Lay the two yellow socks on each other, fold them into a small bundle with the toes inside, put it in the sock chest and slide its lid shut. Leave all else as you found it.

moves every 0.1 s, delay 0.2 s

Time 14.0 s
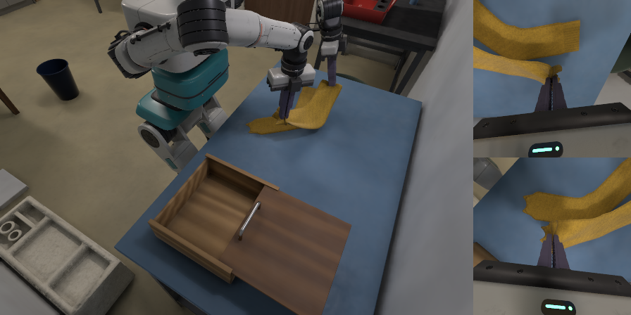C551 R539649416500600500598500522004e484554372 L590649459527596489536500593004e562566539

R485522516 L487522516e501520517
R483525520 L484525518
R484524519 L484524518500501500500
R484525517 L485524517e498520516
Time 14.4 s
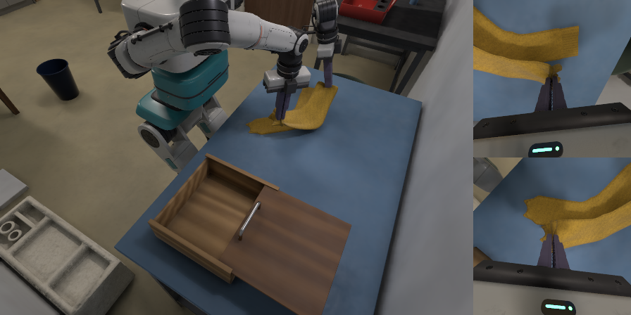C551 R535656421500600500598500522004e487555374 L586655464527596489536500593004e562572544

R486525516 L486525516e498521516
R490523513 L489524513
R493520508500500500520 L493521509500500500518
R496512504 L496512504
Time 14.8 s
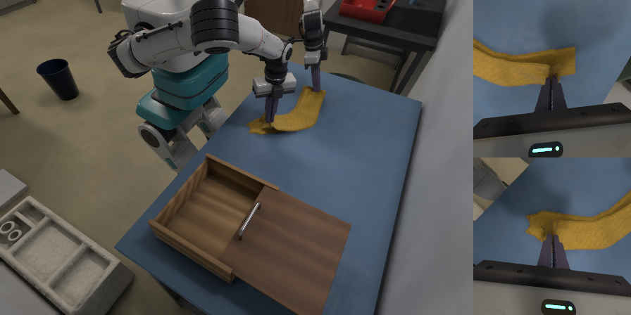C551 R529667428500600500598500522004e491558379 L580666471527596489537500593004e562579550

R498503501500500500540 L499504502501500502540
R498499500500500500540 L500500502502500505500
R497498499500500500535 L501499503503500508512
R496498499 L501499505504500511500
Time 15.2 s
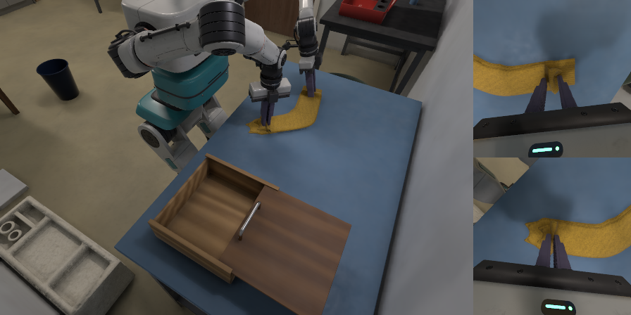C551 R527671430500600500598500522018e492559380 L579670473526596489537500593037e562581551

R495498499 L500499505505500512500
R495498499 L500499505505500512500
R496498499 L500499504505500512500
R497499499 L500500503503500507500
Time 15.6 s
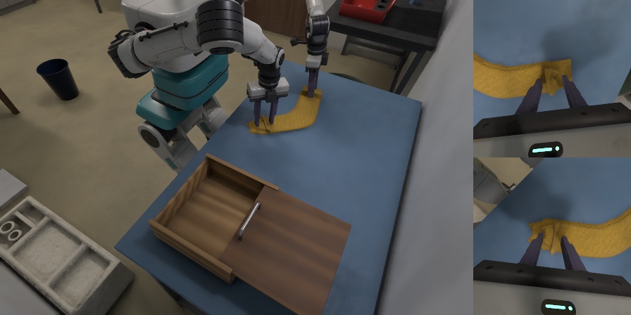C551 R525670429500600500598500522044e491558379 L579670475509600496537500593049e563580548

L500500501501500502500
hold
hold
hold
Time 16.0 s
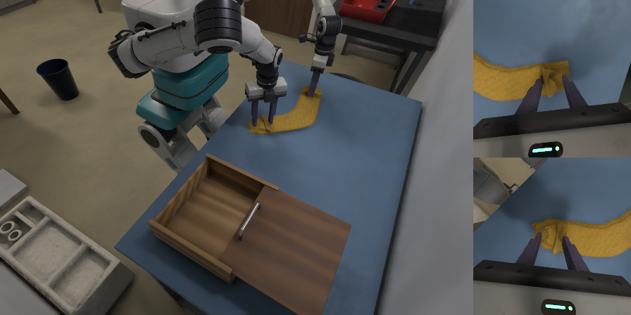C551 R524670429500600500598500522053e491557378 L579670476500600500537500593049e564580546

hold
R500506501 L499506500500499500500
R500511501500501500500e505504505 L498511500500498500500
R501511500e504504504 L499511500
R501508500500500500486e503503502 L500508500500499500487
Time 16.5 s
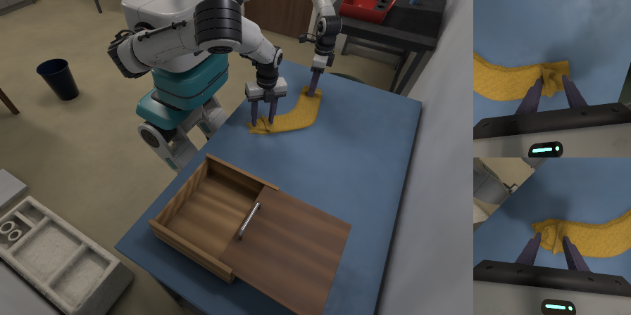C551 R524672429500600500598500522053e492558379 L578672476500600500536500593049e564581546

R500505500e502502501 L500505500
R501503500500500500472e501502501 L500504499500500500475
R502503501e502503501 L499503497
R504503501500500501490e503504502 L498503496501500500465
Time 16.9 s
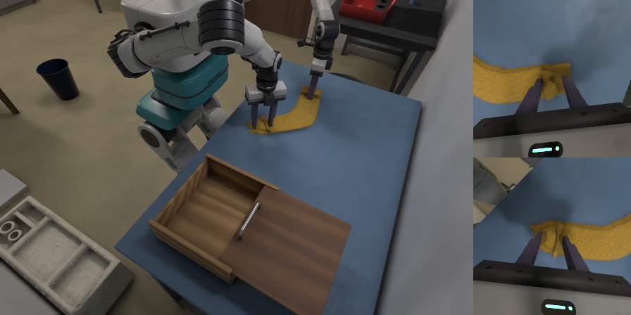C551 R525674429501600500598499521030e493559380 L578674476500600500535500594049e564581545

R506503501500500501490 L498504496501500500500
R506503501500500501496 L498504495
R507503501500500501500 L497504494
R508503501 L497504494
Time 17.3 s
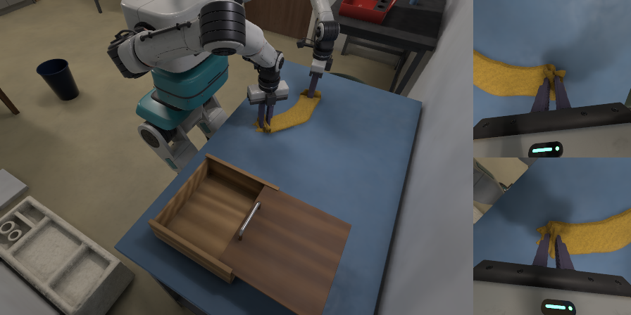C551 R527674430501600500598499521011e493560381 L578674474500600500535500594012e565581543

R505503501500500501494 L498504496500500500494
R502503500500500500494 L499504498500500501494
L499503500500500501495
L500504500500500500495
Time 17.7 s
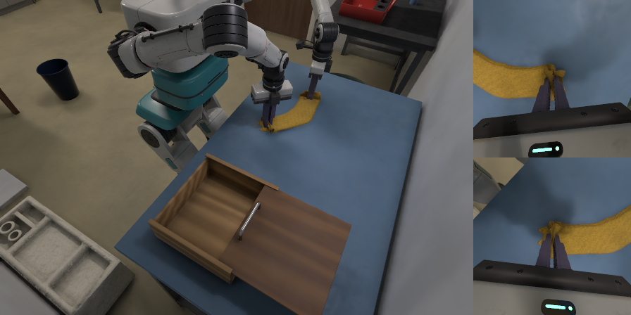C551 R529674430500600500598500521007e494561381 L577674472500600500535500594009e566581541

R502497500 L499501500496500502500
R506487501 L499495498490500505500e492503521
R509478502 L499490497485501506500e487505531
R510475503 L499486497483500506500e484508534
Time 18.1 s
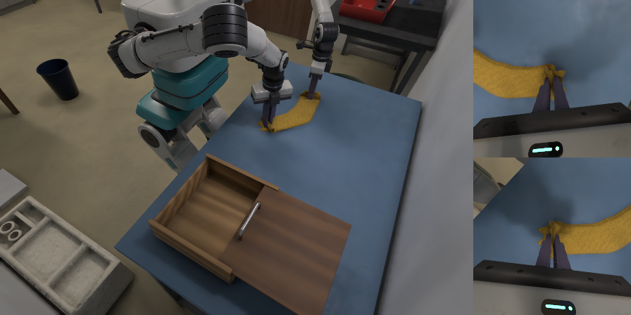C551 R530672430500600500598500521007e494560381 L577673471498600495535505594009e564582546

R508481502 L499489498486500505500
R503491501
L500499499
hold
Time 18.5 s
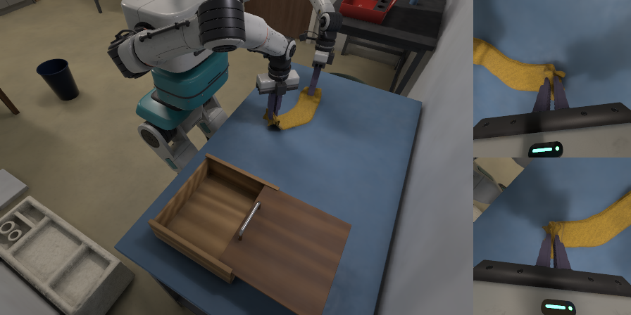C551 R533663431500600500598500521007e492558381 L576669470490596475534527590008e559585556

hold
R500500500
R502499500 L500500500498500501500
R512492502501498499500 L500501500493500503500
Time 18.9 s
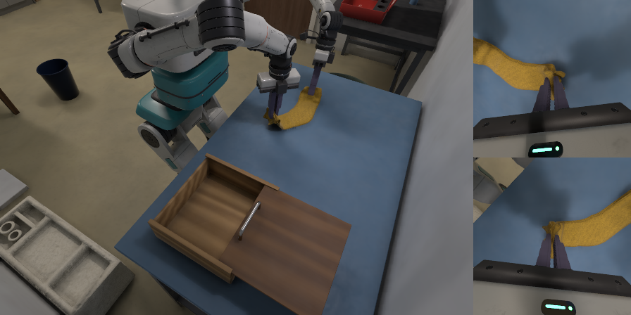C551 R533663431500600500598500521007e492558381 L576668470490596475534527590008e559584556

R522484505502495498500 L500501500487500505500
R526482506502492498500 L500500500487500504500
R527484507502491497500 L500499500489499503500
R527489507503489495500 L500500500493500502500
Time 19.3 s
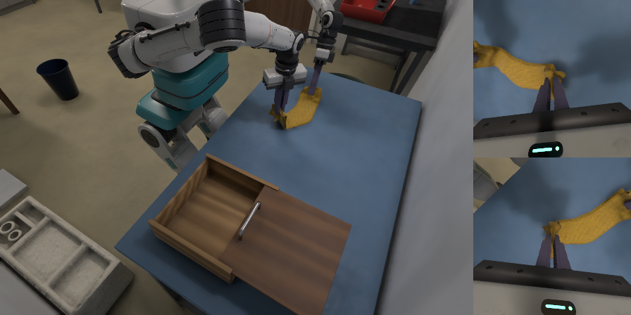C551 R541657433502600502596497528007e493559381 L576669470485591461532542585008e555588562

R527494508503487494500 L500500500497500502500
R526500510503486493500
R524506513503485493500
R521512515503486494500
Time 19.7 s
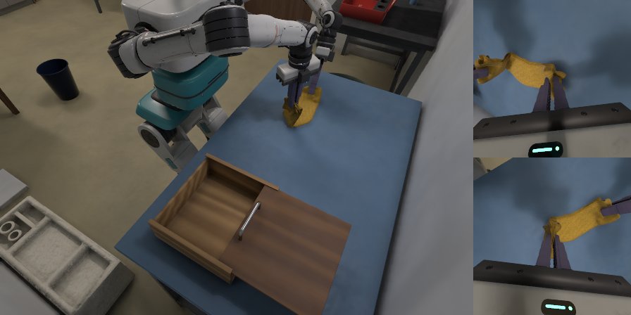C551 R553655437509599508588488545007e496563382 L576668470483588455531548582008e554590564

R518517516503488494500e508513507
R514521514502490494500e508514507
R511523510501493496500e507516505
R510524508501495497500
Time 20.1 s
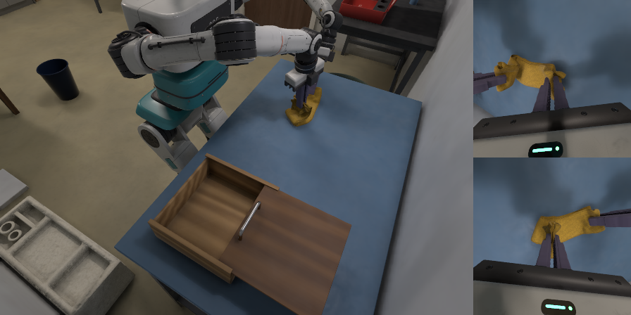C551 R561662443516598514577479561007e500570385 L576668470483588455531548582008e554590564

R508523508501495497506
R506515506
R505505504500500499519
R504500504
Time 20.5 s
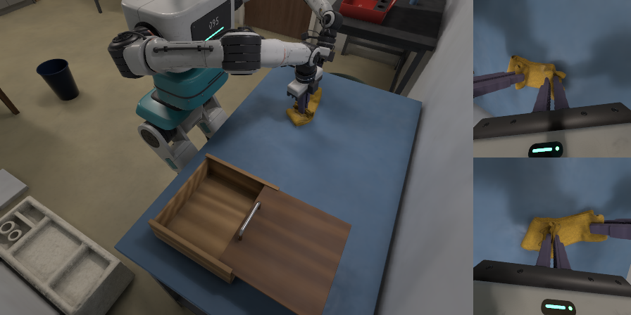C551 R565671447518597517572476565012e502577387 L576668470483588455531548582008e554589564

R504500504500500500500
R508496507
R509489509
R503478504
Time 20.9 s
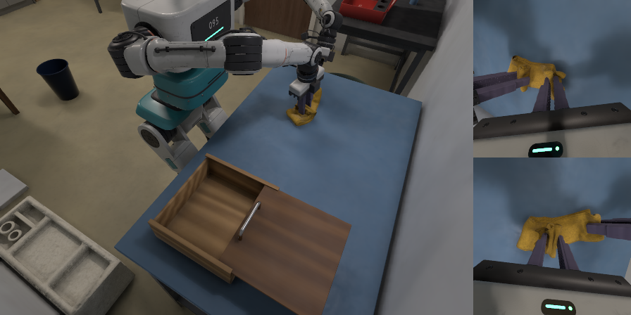C551 R568670449518597517572475565026e503578390 L576668470483588455531548582008e554589564

R495469495 L500500500
R484469483
R476475478
R483486485
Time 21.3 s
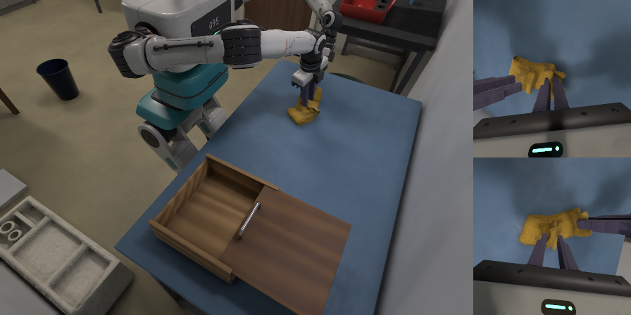C551 R565658447519597516572475565026e500571386 L576669470483588455531548582008e554590564

hold
hold
hold
hold
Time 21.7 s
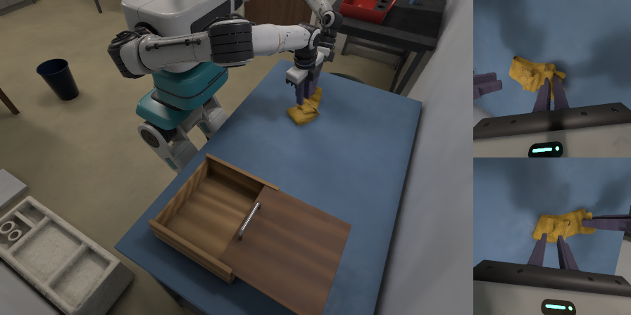C551 R561654443519597517572475565026e497567381 L576669470483588455531548582008e554590564

R486495487501507501500e490488489 L497486492507502497500
R473491475501514503500e479478478 L494473485513504493500
R468489470502516503500e475479475 L492470480516505491500
R468491471502517503500 L491474478515506492500
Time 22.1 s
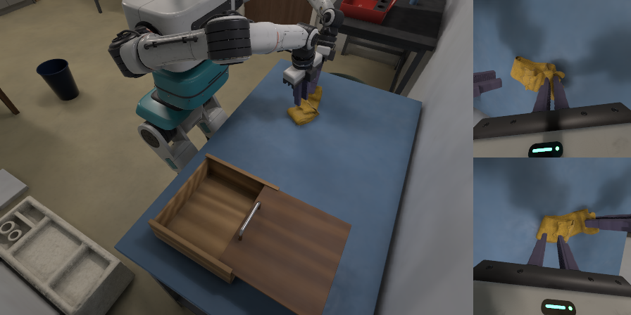C551 R555652438519597515579476557026e492562377 L575663467486592465536538585008e557585559

R469492471502517504500 L489479476514508493500
R469492471501517504500 L487484473513510494500e515473448
R470493472501517504500 L485489472511511495500e511477448
R471494474502517504500 L484493473509511495500e506481451
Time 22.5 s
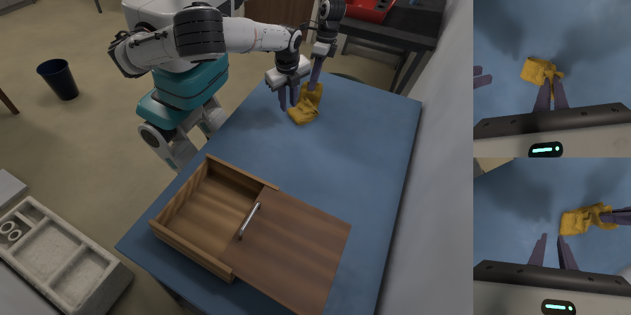C551 R541648425518597514592478533026e480555366 L570653456494599487549514586008e565574539

R473494476502517504500 L482499474507510496500
R474495477501518504500 L481505476505510498500
R477496478501518504500e475490491 L482511479502510499500
R479497480501517504500e477491493 L483515482500510499500
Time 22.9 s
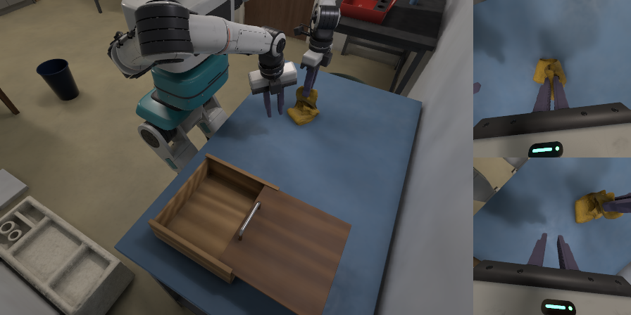C551 R529646414517598512598482507026e467551358 L562652445499600499563501578008e567568518

R482498484501517504500 L484519485500508500500
R486499487501518504500 L487522488500506500500
R490499490502518503500 L490525491499505500500
R493499493502517503500 L492525493499504500522
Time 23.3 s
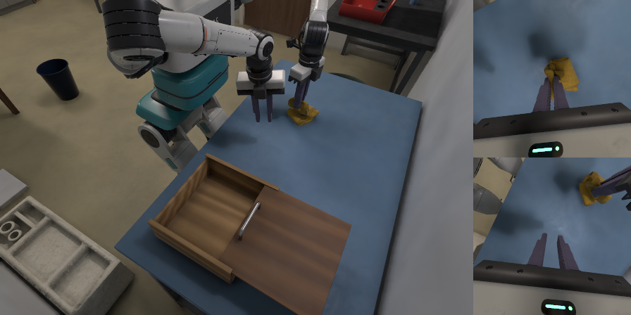C551 R520645406514599510597488479026e458548356 L555660438500600501572500570008e568571508

R496500496501517504500 L495515496
R499500499501518504500
R500500500501518503500e503492508
R500500500502518503500
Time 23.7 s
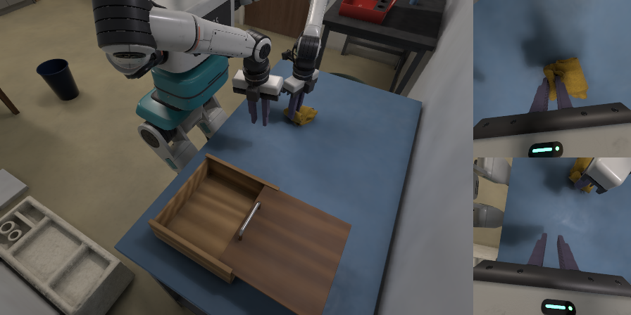C551 R518645404512599508588494453026e457546356 L553667436500600500574500567030e568575505

R500500500502517503500
R501501500501516503532 L501497500
R503502503501512502500 L503481503
R507503507501506501540 L507465507e496482513
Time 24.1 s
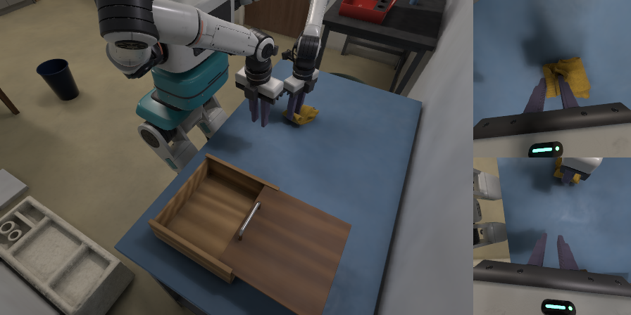C551 R519645404509599508573499431026e458544359 L553667436500600500574500567030e568574505

R513505512500503500540 L514465513500499500500
R520506518500502500538 L521474519501497500500
R527507524e531502521 L528484525501496501500
R531508527500500500511e534504525 L533490529500496501500
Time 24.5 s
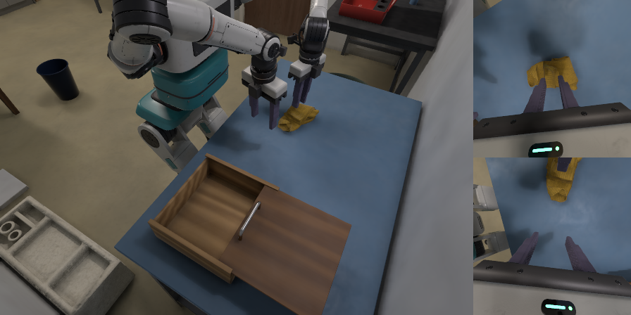C551 R524647409509599508567500426086e466544364 L559653441500600500573500569030e567568514

R532508529e534508525 L535493531500496500500
R532508528500500499510e531511524 L535493531501496499500
R532507528e529512525 L534492531501496499500
R532507528500500499510e527514525 L534492531500496500500
